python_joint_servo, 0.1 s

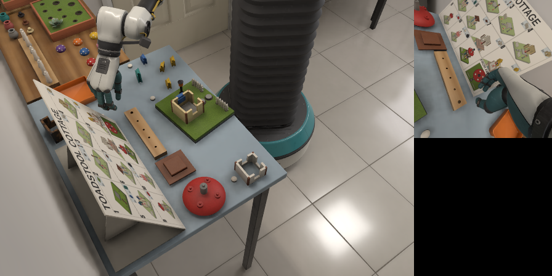R joints 23 38 71 28 -61 11, 521 -554 888, 0 0 -100, 93 -37 0, 23, tips 15 28 124, 24 66 125, 6 66 125, -10 40 66, -21 39 60. Torso joints 402. Base. Camera 1261 -297 1684, -60 1 -80, 3 100 -2
arm.servo_j([0.397, 0.669, 1.246, 0.493, -1.061, 0.198])
arm.gripper.move(0.023)
arm.move_thumb(0.015, 0.028, 0.124)
arm.move_index(0.024, 0.066, 0.125)
arm.move_middle(0.006, 0.066, 0.125)
arm.move_ring(-0.010, 0.040, 0.066)
arm.move_little(-0.021, 0.039, 0.060)
torso.move(0.402)
base.move(0.000, 0.000, 0.000)

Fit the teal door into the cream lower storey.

arm.servo_j([0.395, 0.666, 1.254, 0.486, -1.067, 0.203])
base.move(0.010, 0.013, -0.030)
